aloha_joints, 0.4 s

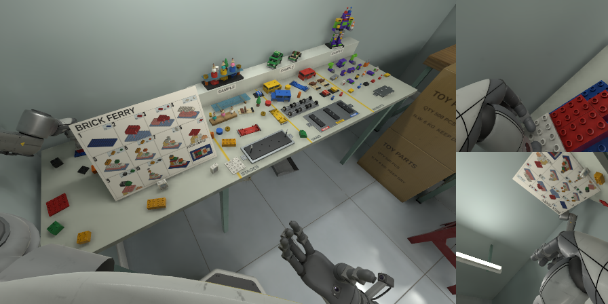R joints -43 20 -23 127 -39 63 -129, 228 -133 334, 13 28 95, 43 85 -31, 104, tips 9 -10 133, 25 112 135, 7 113 135, -11 113 131. L joints 51 82 -111 67 8 -4 126, 560 736 48, 0 0 -100, -85 -52 0, 7, tips 17 -31 122, 19 -63 125, 6 -46 80, -11 -44 71. Torso joints 810. Base. Camera 125 17 701, 59 11 -80, 19 -98 0
[0.885, 1.431, -1.944, 1.170, 0.145, -0.075, 2.194, 0.07, 0.017, -0.031, 0.122, 0.019, -0.063, 0.125, 0.006, -0.046, 0.080, -0.011, -0.044, 0.071, -0.754, 0.348, -0.409, 2.212, -0.677, 1.092, -2.249, 1.00, 0.009, -0.010, 0.133, 0.025, 0.112, 0.135, 0.007, 0.113, 0.135, -0.011, 0.113, 0.131, 0.810, 0.000, 0.000, 0.000]

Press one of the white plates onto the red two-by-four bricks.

[0.880, 1.428, -1.938, 1.166, 0.144, -0.075, 2.194, 0.00, 0.018, -0.039, 0.122, 0.019, -0.055, 0.123, 0.006, -0.047, 0.081, -0.011, -0.044, 0.071, -0.754, 0.348, -0.409, 2.212, -0.677, 1.092, -2.249, 1.00, 0.009, -0.010, 0.133, 0.025, 0.112, 0.135, 0.007, 0.113, 0.135, -0.011, 0.113, 0.131, 0.810, 0.000, 0.000, 0.000]
